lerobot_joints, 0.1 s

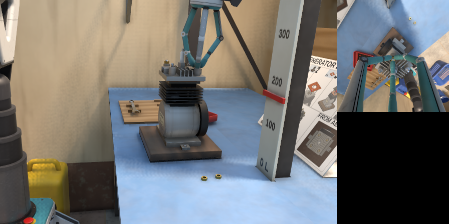R joints 102 41 -88 69 -83 101 12, 627 -228 1011, -6 4 -100, -95 -30 4, 8, tips 0 -10 198, 9 5 198, -9 5 199. Torso joints 310. Camera 443 -1052 1121, 13 95 -29, 99 -12 5
{"j1.pos": 101.9, "j2.pos": 41.3, "j3.pos": -87.7, "j4.pos": 69.4, "j5.pos": -83.5, "j6.pos": 100.9, "j7.pos": 11.8, "grip.pos": 5, "thumb_x.pos": 0.0, "thumb_y.pos": -10.2, "thumb_z.pos": 198.4, "index_x.pos": 9.5, "index_y.pos": 5.2, "index_z.pos": 198.4, "middle_x.pos": -9.3, "middle_y.pos": 5.0, "middle_z.pos": 199.1, "t1.pos": 310.0}

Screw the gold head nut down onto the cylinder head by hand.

{"j1.pos": 102.4, "j2.pos": 41.7, "j3.pos": -88.6, "j4.pos": 70.0, "j5.pos": -82.9, "j6.pos": 100.1, "j7.pos": 51.1, "grip.pos": 0, "thumb_x.pos": 0.0, "thumb_y.pos": 0.1, "thumb_z.pos": 194.9, "index_x.pos": -3.3, "index_y.pos": -2.0, "index_z.pos": 193.6, "middle_x.pos": 5.6, "middle_y.pos": -3.8, "middle_z.pos": 192.9, "t1.pos": 309.7}
